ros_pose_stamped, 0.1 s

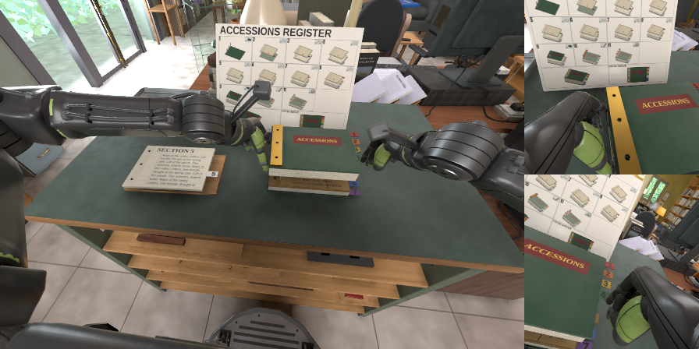R 484 -197 70, 19 19 -96, 98 -14 17, 0, tips 21 44 80, 15 59 127, 6 44 75, -10 40 66, -20 34 61. L 487 30 77, 3 -59 -81, -98 -19 10, 59, tips -8 2 121, 10 -100 125, 6 -44 70, -10 -41 62, -21 -40 57. Base. Head 7 49. Camera 101 9 432, 65 8 -75, 12 -99 0
right_pose: {position: {x: 0.4840, y: -0.1972, z: 0.0705}, orientation: {x: -0.744, y: -0.654, z: -0.138, w: 0.009}}
right_gripper: {position: 0.0000}
right_thumb: {thumb_x: 0.0211, thumb_y: 0.0441, thumb_z: 0.0802}
right_index: {index_x: 0.0154, index_y: 0.0586, index_z: 0.1272}
right_middle: {middle_x: 0.0060, middle_y: 0.0436, middle_z: 0.0746}
right_ring: {ring_x: -0.0103, ring_y: 0.0399, ring_z: 0.0659}
right_little: {little_x: -0.0205, little_y: 0.0343, little_z: 0.0608}
left_pose: {position: {x: 0.4871, y: 0.0302, z: 0.0766}, orientation: {x: 0.742, y: -0.594, z: 0.205, w: 0.233}}
left_gripper: {position: 0.0588}
left_thumb: {thumb_x: -0.0083, thumb_y: 0.0018, thumb_z: 0.1209}
left_index: {index_x: 0.0105, index_y: -0.1002, index_z: 0.1248}
left_middle: {middle_x: 0.0060, middle_y: -0.0437, middle_z: 0.0705}
left_ring: {ring_x: -0.0097, ring_y: -0.0410, ring_z: 0.0624}
left_little: {little_x: -0.0215, little_y: -0.0396, little_z: 0.0566}
base: {forward: 0.0000, left: 0.0000, turn_left: 0.000}
head: {pan: 0.120, tilt: 0.852}

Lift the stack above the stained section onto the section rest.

right_pose: {position: {x: 0.4812, y: -0.1826, z: 0.0863}, orientation: {x: -0.731, y: -0.666, z: -0.146, w: 0.018}}
right_thumb: {thumb_x: 0.0210, thumb_y: 0.0439, thumb_z: 0.0799}
right_index: {index_x: 0.0170, index_y: 0.0478, index_z: 0.1248}
right_middle: {middle_x: 0.0058, middle_y: 0.0431, middle_z: 0.0740}
right_ring: {ring_x: -0.0101, ring_y: 0.0401, ring_z: 0.0663}
right_little: {little_x: -0.0202, little_y: 0.0342, little_z: 0.0608}
left_pose: {position: {x: 0.4846, y: 0.0168, z: 0.0948}, orientation: {x: 0.733, y: -0.598, z: 0.214, w: 0.243}}
left_gripper: {position: 0.0605}
left_thumb: {thumb_x: 0.0147, thumb_y: 0.0059, thumb_z: 0.1248}
left_index: {index_x: 0.0150, index_y: -0.0963, index_z: 0.1265}
left_middle: {middle_x: 0.0060, middle_y: -0.0437, middle_z: 0.0704}
left_ring: {ring_x: -0.0097, ring_y: -0.0411, ring_z: 0.0623}
left_little: {little_x: -0.0213, little_y: -0.0396, little_z: 0.0565}
base: {forward: 0.0000, left: -0.0001, turn_left: 0.000}
